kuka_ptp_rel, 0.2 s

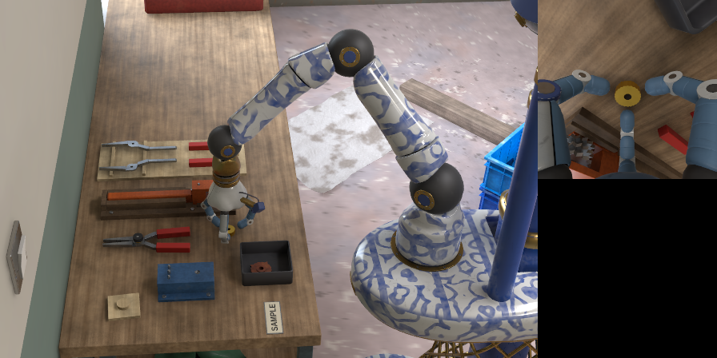R joints 42 36 36 106 -28 48 -10, 496 -111 10, -1 1 -100, 95 32 -1, 44, tips 0 -30 133, 26 15 133, -26 15 133. Torso joints 503. Base. Camera 545 1408 1375, -7 -78 -62, -100 8 1

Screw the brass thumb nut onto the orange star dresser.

PTP_REL {A1 -0.34, A2 0.52, A3 -0.38, A4 0.04, A5 -0.36, A6 -0.53, A7 0.29}
GRIP(25.7)
SET_thumb({thumb_x 0.0, thumb_y 9.4, thumb_z 0.0})
SET_index({index_x -7.6, index_y -4.6, index_z 0.0})
SET_middle({middle_x 8.2, middle_y -4.6, middle_z 0.0})
